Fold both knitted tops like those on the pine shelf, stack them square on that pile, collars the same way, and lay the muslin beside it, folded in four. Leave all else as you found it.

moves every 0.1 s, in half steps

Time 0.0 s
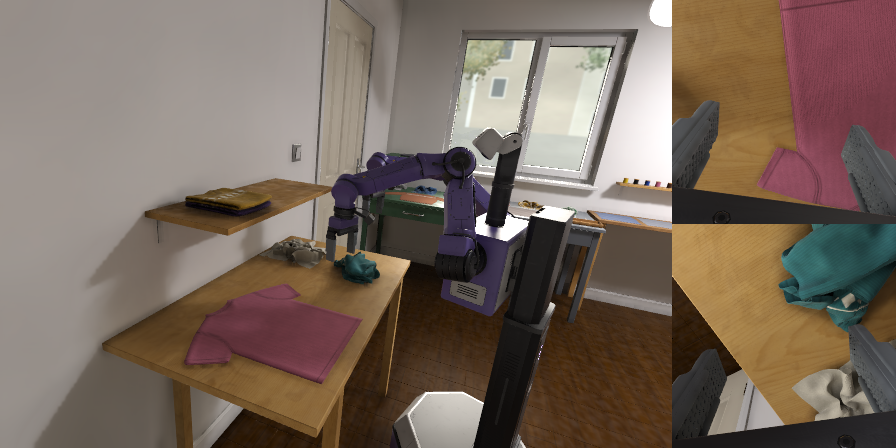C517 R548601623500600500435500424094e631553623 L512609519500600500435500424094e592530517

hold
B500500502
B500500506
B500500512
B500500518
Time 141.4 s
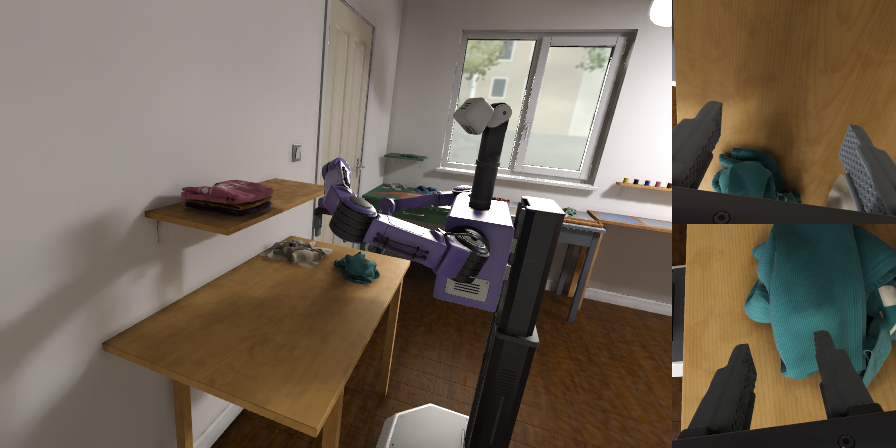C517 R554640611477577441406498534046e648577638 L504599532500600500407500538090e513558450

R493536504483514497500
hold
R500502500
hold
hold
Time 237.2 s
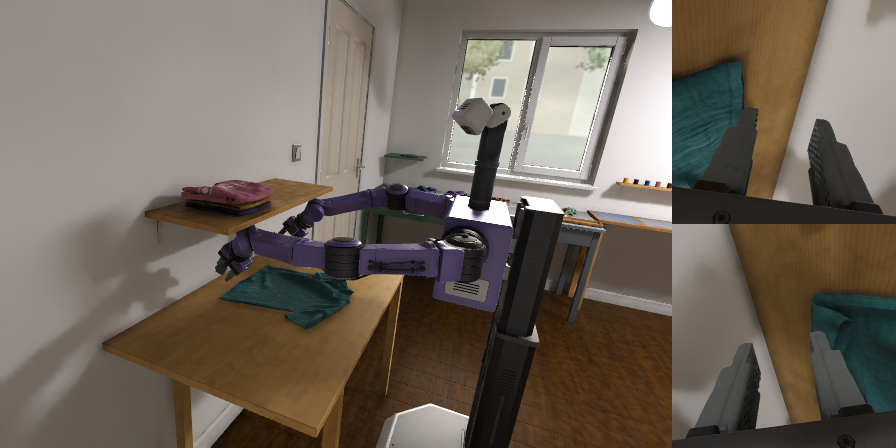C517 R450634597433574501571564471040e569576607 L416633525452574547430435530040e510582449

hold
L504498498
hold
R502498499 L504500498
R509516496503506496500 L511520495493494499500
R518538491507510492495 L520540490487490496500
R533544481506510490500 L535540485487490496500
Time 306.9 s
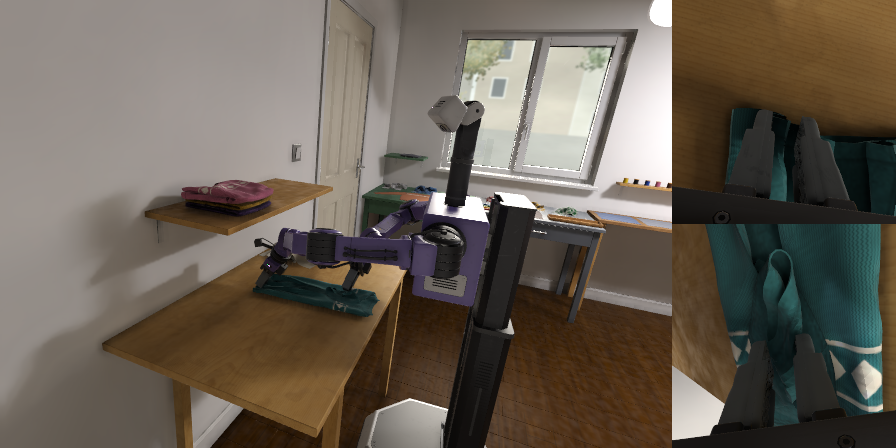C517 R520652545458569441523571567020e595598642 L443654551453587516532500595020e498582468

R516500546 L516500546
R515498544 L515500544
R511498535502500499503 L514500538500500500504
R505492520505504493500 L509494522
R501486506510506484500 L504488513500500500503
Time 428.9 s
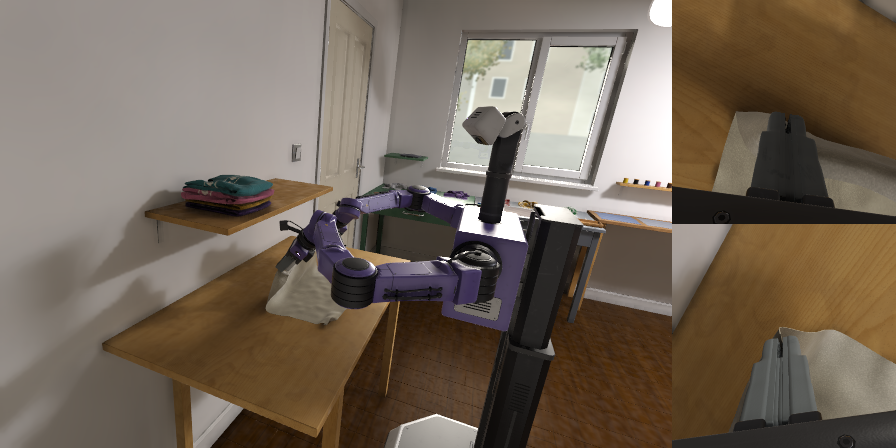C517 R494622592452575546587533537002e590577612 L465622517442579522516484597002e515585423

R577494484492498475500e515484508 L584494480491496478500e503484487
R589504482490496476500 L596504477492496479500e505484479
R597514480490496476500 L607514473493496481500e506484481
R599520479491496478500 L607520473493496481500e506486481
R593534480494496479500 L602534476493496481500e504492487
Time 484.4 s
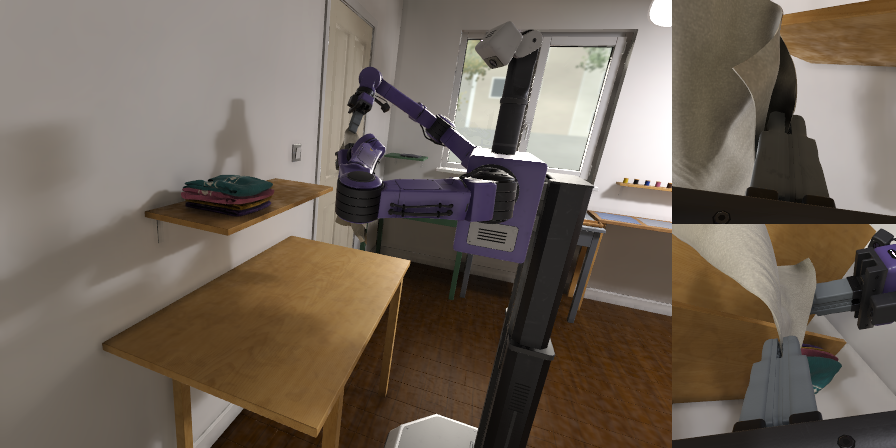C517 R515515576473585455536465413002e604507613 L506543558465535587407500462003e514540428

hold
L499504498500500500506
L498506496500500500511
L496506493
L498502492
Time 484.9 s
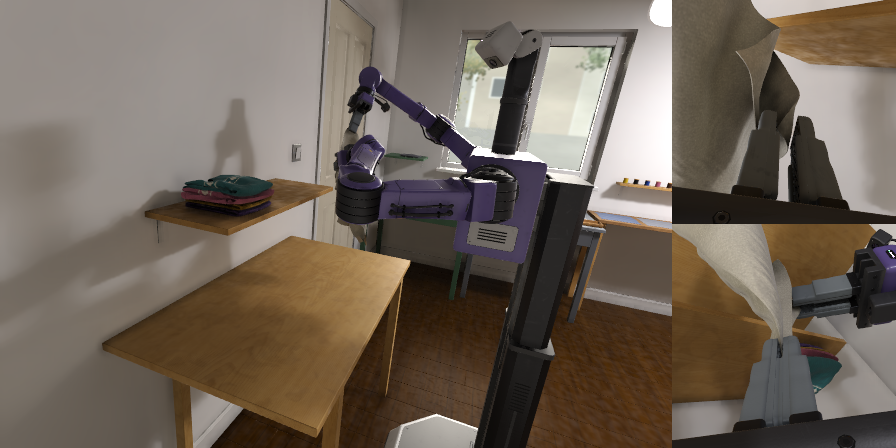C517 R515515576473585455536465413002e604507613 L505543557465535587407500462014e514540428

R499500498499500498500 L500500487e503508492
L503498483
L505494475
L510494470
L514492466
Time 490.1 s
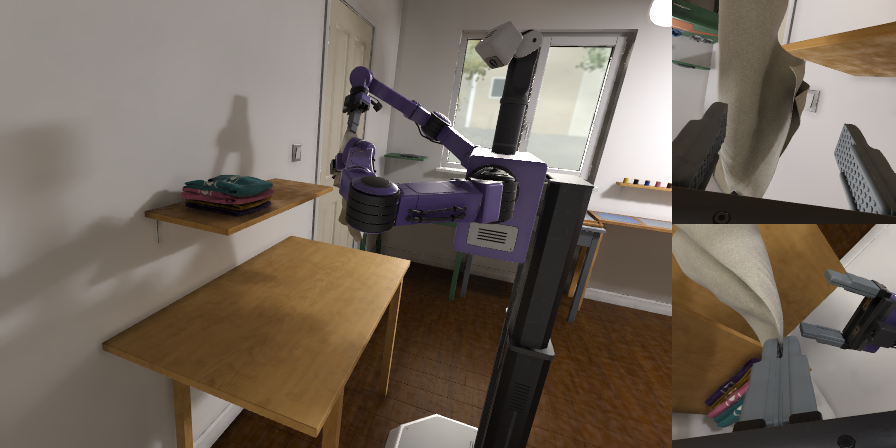C517 R515515576488585449560465428002e597504608 L511545545492535593400501491082e519539411

R500500500500468500500 L490506503500530500500
R499500498500468500500 L490506503500530500500
R500500500500470500500 L492506502500532500500
R502500499500470500500 L494506501502532499500
R502500499500470500500 L494506501502532499500
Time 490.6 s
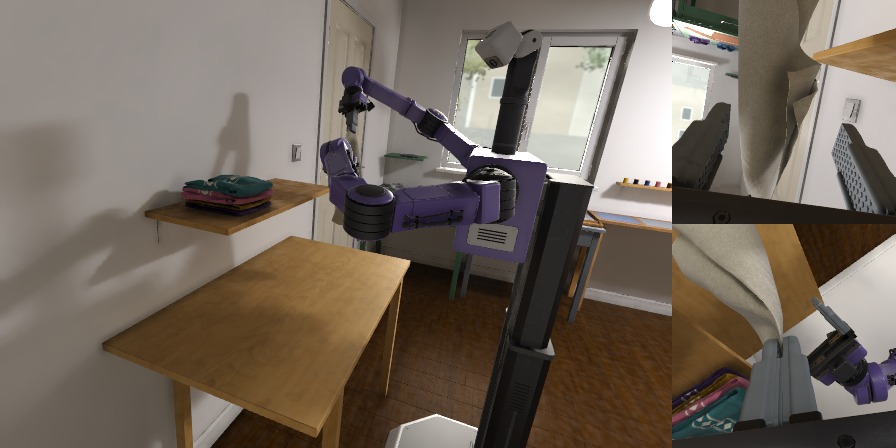C517 R515515576501585447575465445002e592502602 L509546546515535592401501516078e518544415

R500500500502468499500 L494506501500530500497
R500500500502468499500 L492506502501532502500
R500500500500470500500 L492504502501530502500
L496502500502520499500
R500500500
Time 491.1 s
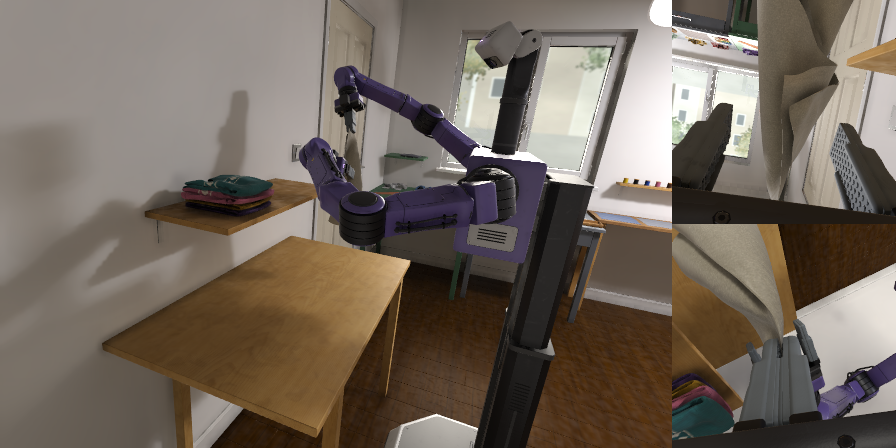C517 R515515576513585449586465463002e586499594 L507547546536535587408501538075e516549422

R502498499500498500500 L503500501
hold
hold
R500500500
hold
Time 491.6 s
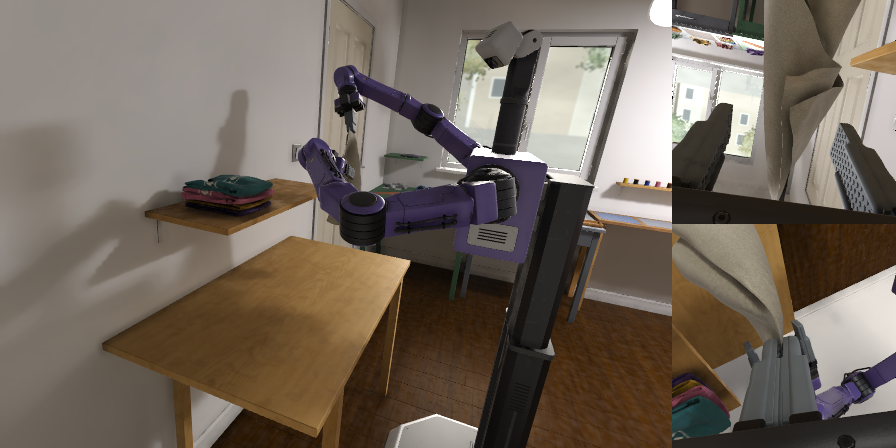C517 R515515576513585449586465464002e585499593 L508547546537534586408501539075e516549422

hold
hold
hold
hold
hold
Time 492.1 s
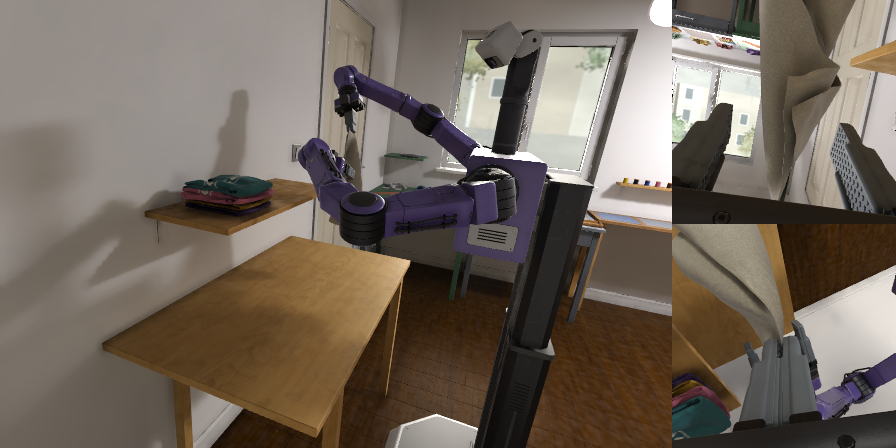C517 R515515576513585449586465464002e585499593 L508547546537534587408501539075e516549422

hold
hold
hold
hold
hold
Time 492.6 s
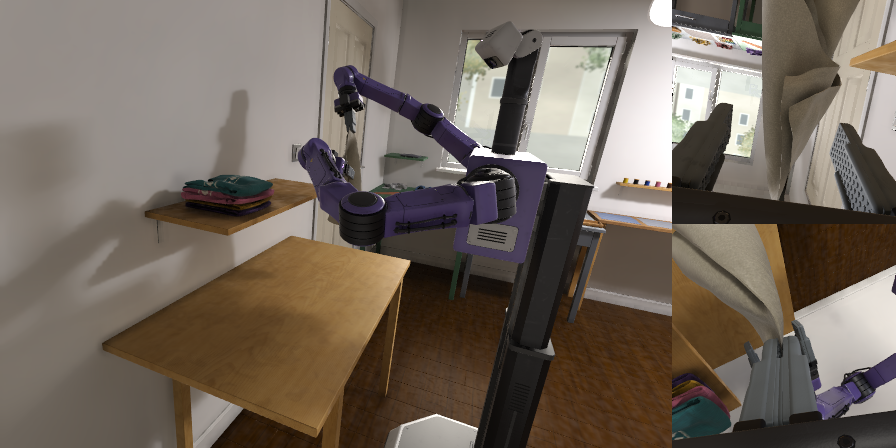C517 R515515576513585449586465464002e585499593 L508547546537534587408501539075e516549422

hold
hold
hold
hold
hold
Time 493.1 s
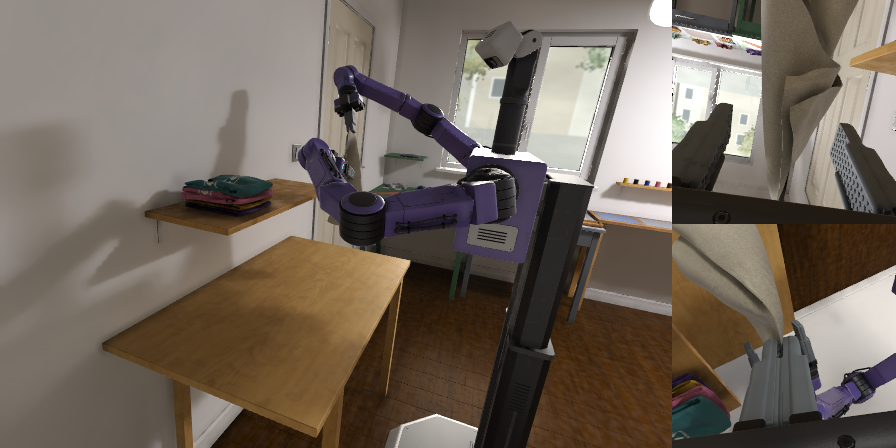C517 R515515576513585449586465464002e585499593 L508547546537534587408501539075e516549422

hold
hold
hold
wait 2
L504500503503488501497
L509500504507476501500e510506470
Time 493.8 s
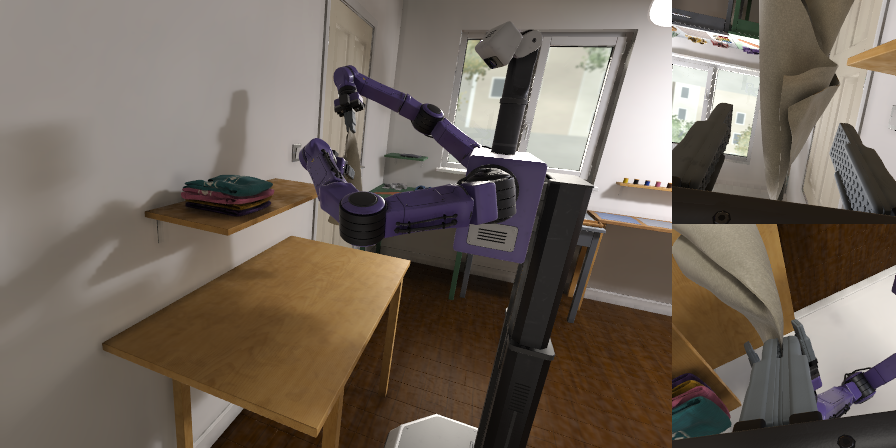C517 R515515576513585449586465464002e585499593 L508548547533534588406501535072e516549422

L513500507510466502500
L513500504512464501496
L513500504512464501500
L513500504511466499500
L513500507511468499500e504462480
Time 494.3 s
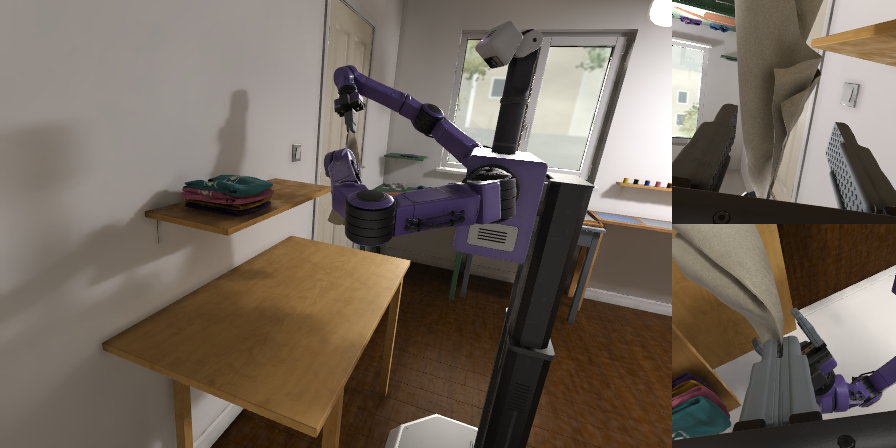C517 R515515576513585449586465464002e585499593 L510548548509527596401499510068e518546413

L514500506511470499496e503476487
L516500505512470501500e504512494
L516500505512470501500
L513498507512466501500
L510498506512464501496
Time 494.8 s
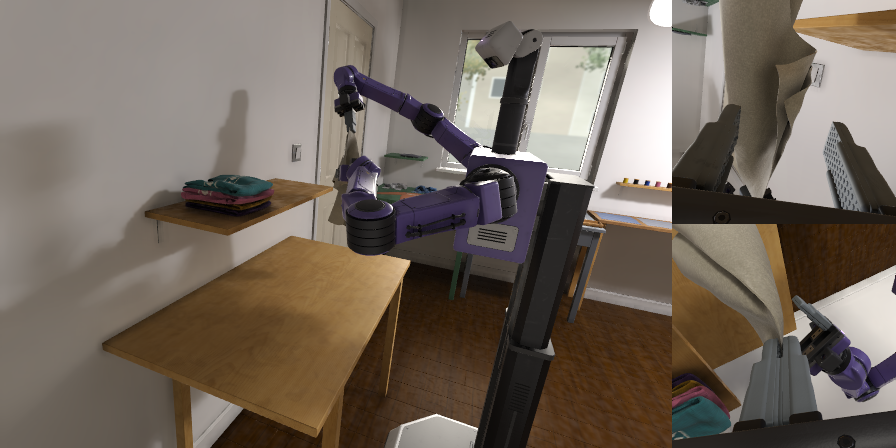C517 R515515576513585449586465464002e585499593 L514548550483518597401499483060e519550413

L508496507512462501500
L508496507513462500500
L507496505511470499500
hold
hold
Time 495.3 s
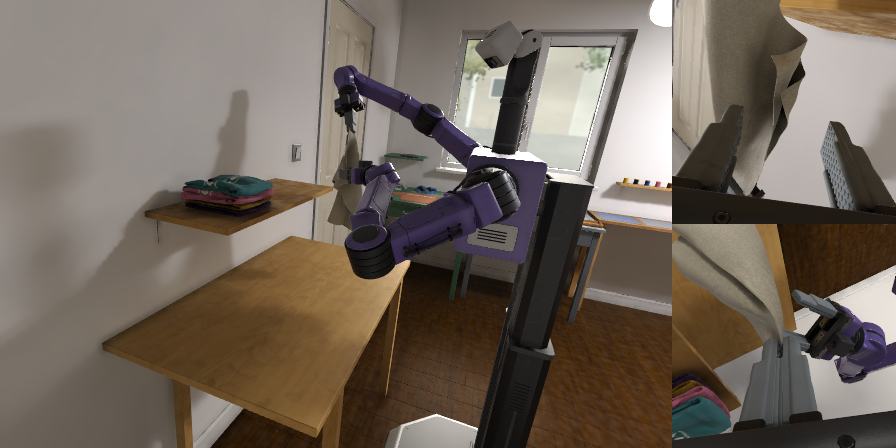C517 R515515576513585449586465464002e585499593 L516547551463511592407501463060e522566421

hold
hold
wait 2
L499500503
L492500520
L481500538
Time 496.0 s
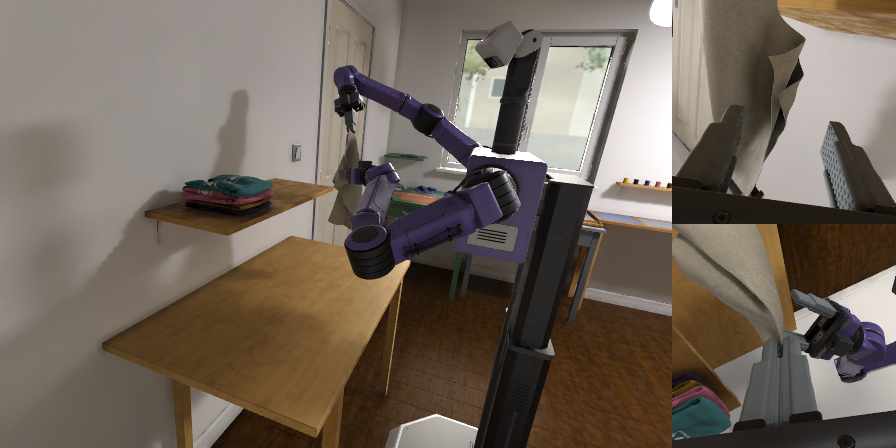C517 R515515576513585449586465464002e585499593 L515547552463511592407501463060e521566422

L475500553
L474500555
L477500552
L480500546500500500497
L481500538500500500497
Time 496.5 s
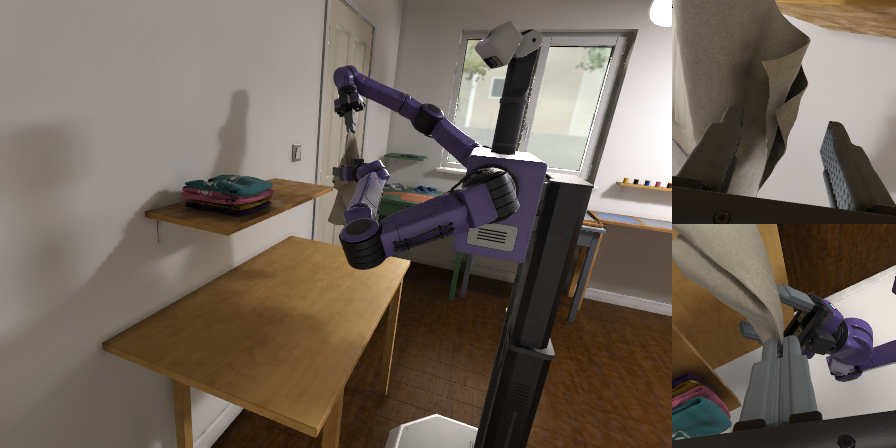C517 R515515576513585449586465464002e585499593 L510548564463511592407501463057e519566433

L485500532
L487500524
L493500517
hold
hold
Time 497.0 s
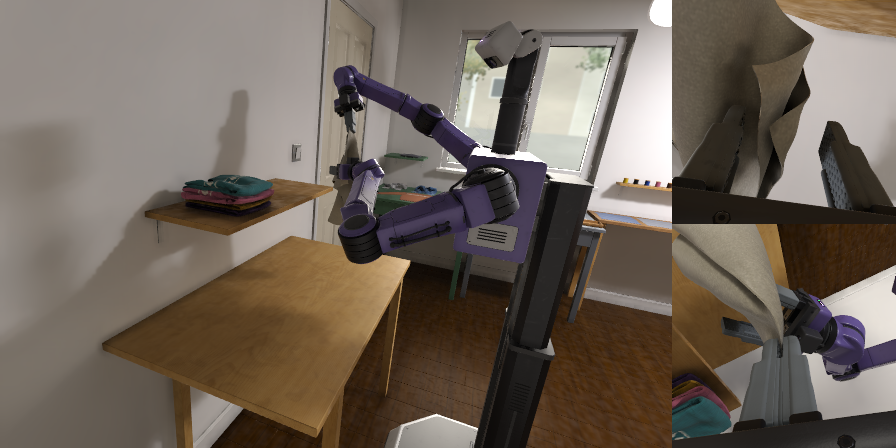C517 R515515576513585449586465464002e585499593 L507548569463511592407501463057e519565438

hold
L500498500501500502494
hold
hold
hold
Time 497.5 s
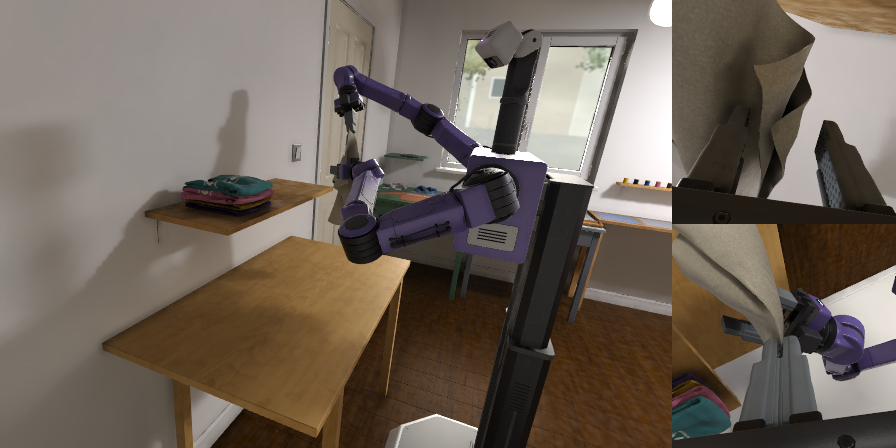C517 R515515576513585449586465464002e585499593 L507547569463511592407500463051e519565438

L502500499500500500493
hold
L502500499500500500494
L500500500
L500500500500500500493
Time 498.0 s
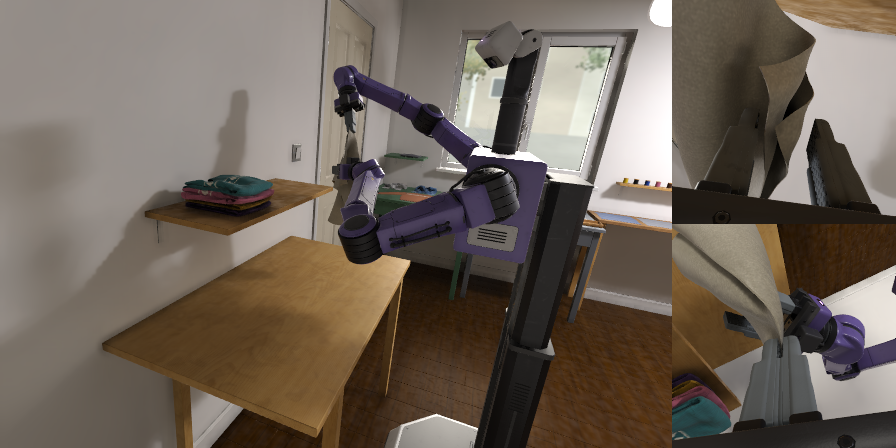C517 R515515576513585449586465464002e585499593 L507548569463511592407500463039e519565438

hold
L500500500500500500494
hold
L500500500500500500493
hold
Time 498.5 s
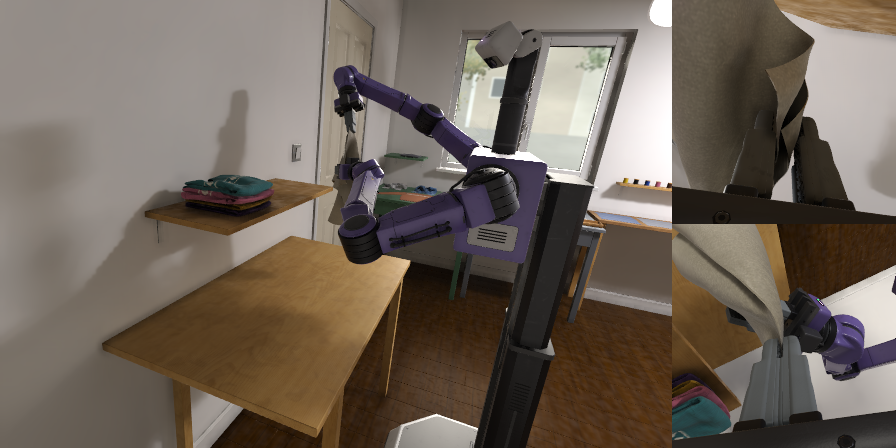C517 R515515576513585449586465464002e585499593 L507548569463511592407501463019e519565438

hold
hold
L502500499500500500494
hold
L500500500500500500497
hold
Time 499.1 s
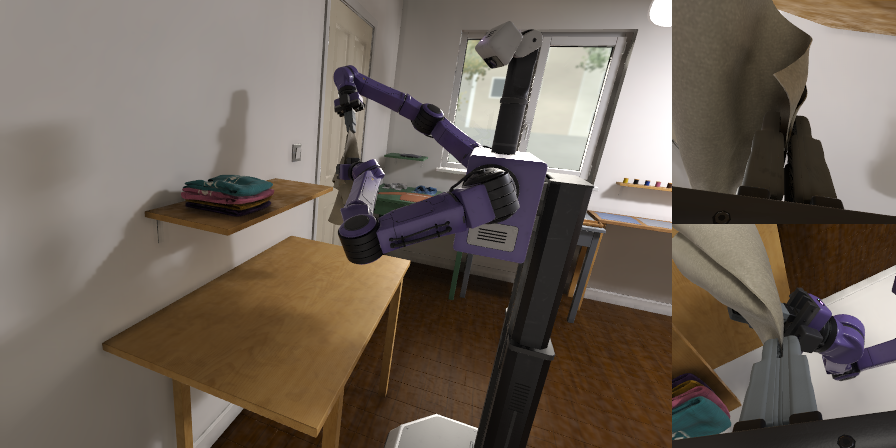C517 R515515576513585449586465464002e585499593 L507548569463511592407501463009e519565438

L500498500500500500495
L500498500500500500495
hold
hold
L502500499
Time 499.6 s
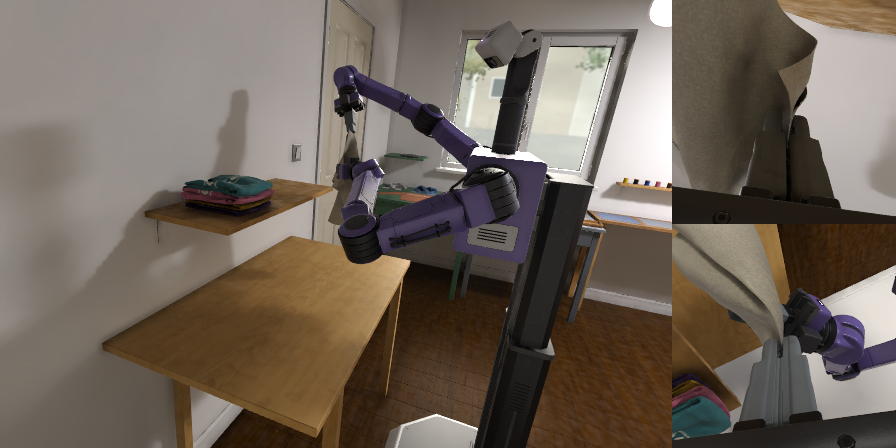C517 R515515576513585449586465464002e585499593 L507547569463511592407501463007e519565438

hold
hold
hold
hold
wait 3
R499500498502502508500 L496496487488502504500
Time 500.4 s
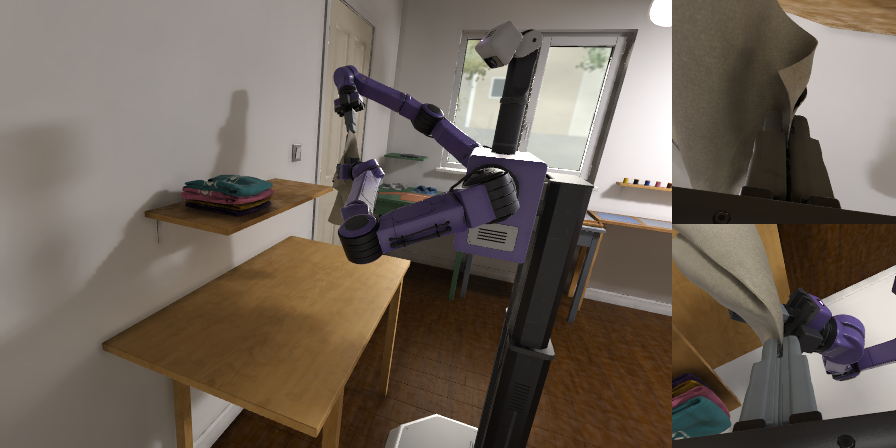C517 R515515576513585449586465464002e585499593 L507548569463511592407501463007e519565438

R498500496501506515500 L489492474475504508500
R497498495502508521500 L487486464467506510500
R499498494500510522500 L487484466465508511500
R499498494500510522500 L489482465465508511500
R497498495500510522500 L487482466465508511500
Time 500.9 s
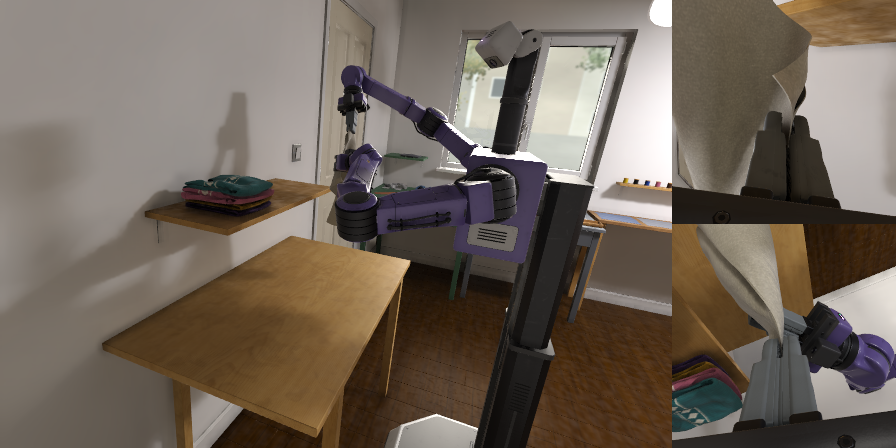C517 R515515575498586450588478458002e592502603 L505545562465529589406486468007e514549432

R496498496500510522500 L487480466465508511500
R496498496499508521500 L487478466465508511500e497436490
R497498495499508521500 L487476464463508512500e499444494
R497498495502510521500 L489474465463508512500
R497498495502510521500 L491470464463508512500
